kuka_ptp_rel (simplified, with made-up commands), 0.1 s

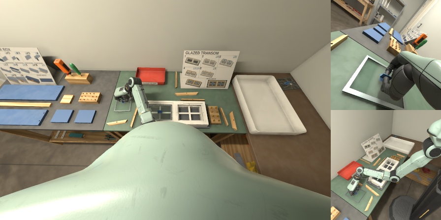R joints -21 27 75 39 -81 -62, 593 353 13, 0 12 -99, 10 99 12, 0, tips 22 45 128, 26 62 130, 8 53 86, -13 48 76. Torso joints 667. Base. Head 0 62. Camera 95 1 788, 47 0 -88, 0 -100 0

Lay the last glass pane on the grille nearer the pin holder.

PTP_REL {A1 0.19, A2 0.04, A3 1.44, A4 -0.06, A5 -1.26, A6 0.80}
GRIP(0.4)
SET_middle({middle_x 0.0, middle_y 0.1, middle_z -1.7})
